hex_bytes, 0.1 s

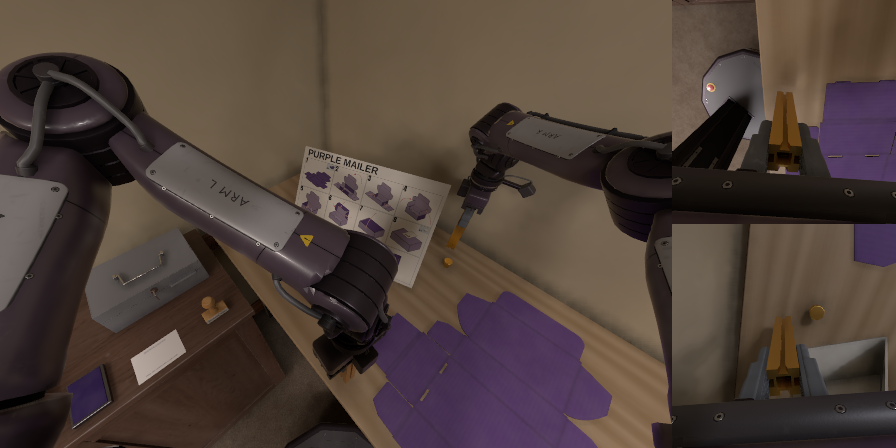R 356 492 493, 0 100 0, -53 0 -85, 24. L 22 495 140, 0 100 -1, 81 1 58, 24. Base. Head 3 46. Camera 641, 0 72 69, 100 0 0

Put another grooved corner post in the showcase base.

7E08C26F77F48065F7DDA7FA8077317FE7FD618DDE800800800800800
